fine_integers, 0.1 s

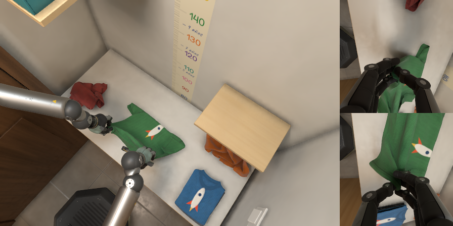R 596 -121 131, 27 1 -96, 94 20 27, 0, tips 0 -4 142, 23 2 144, 0 13 148, -23 1 144. L 594 139 131, 27 -1 -96, 96 0 27, 0, tips 0 4 143, 23 -1 144, 0 -13 148, -23 -3 144. Base. Camera 523 -301 1176, 28 21 -94, 62 -79 1
59551,-12105,13135,18416,22633,2651,0,0,-392,14202,2303,248,14376,0,1251,14776,-2303,150,14395,59376,13916,13119,20676,20687,2771,0,0,396,14255,2303,-137,14400,0,-1335,14817,-2303,-251,14447,0,0,0

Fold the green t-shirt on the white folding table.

57714,-12064,11064,18934,23279,1739,0,0,186,13918,2303,321,14364,0,174,14370,-2303,145,14395,57570,13862,11101,21214,21236,1768,0,0,-303,13902,2303,-166,14403,0,-201,14348,-2303,-189,14428,-14,2,1
